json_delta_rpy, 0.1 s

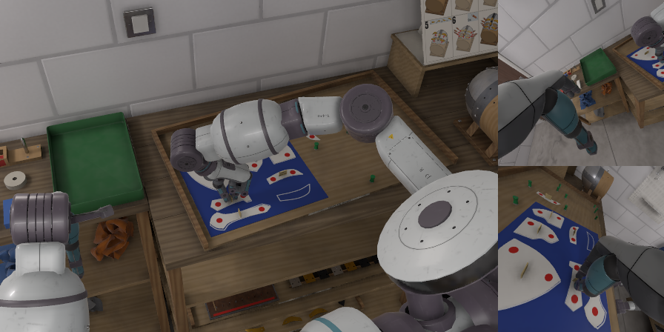R 740 114 34, 0 -1 -100, -30 -96 0, 0, tips 21 42 153, 26 63 155, 9 56 78. L 561 562 310, 0 0 -100, -100 0 0, 119, tips 21 14 152, 30 -130 154, 6 -130 154. Base. Camera -179 544 1221, 61 -32 -72, -45 -89 1

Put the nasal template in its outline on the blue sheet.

{"right": {"position": {"x": -0.1, "y": -0.1, "z": 7.8}, "grip": 0.12, "thumb": {"thumb_x": -0.7, "thumb_y": -4.3, "thumb_z": -0.2}, "index": {"index_x": -0.1, "index_y": 0.9, "index_z": -1.4}, "middle": {"middle_x": 0.0, "middle_y": 0.0, "middle_z": 1.1}}}
